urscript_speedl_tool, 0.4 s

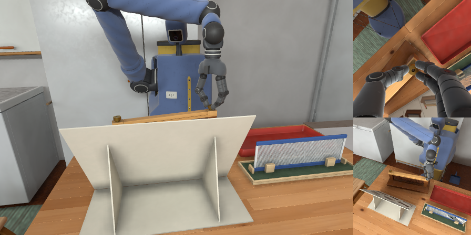R 132 240 847, -1 100 1, 81 1 -58, 14, tips 0 -19 176, 15 16 178, -15 20 178. Base. Camera 1283, -1 33 94, 100 2 0

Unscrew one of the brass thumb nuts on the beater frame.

speedl(in_tool([-0.004, 0.003, -0.001, 0.01, -0.02, -1.72]), a=5)
rq_move(255)
set_thumb([0.000, 0.000, 0.000])
set_index([0.000, 0.000, 0.000])
set_middle([0.000, 0.000, 0.000])
set_base([0.000, 0.000, 0.000])
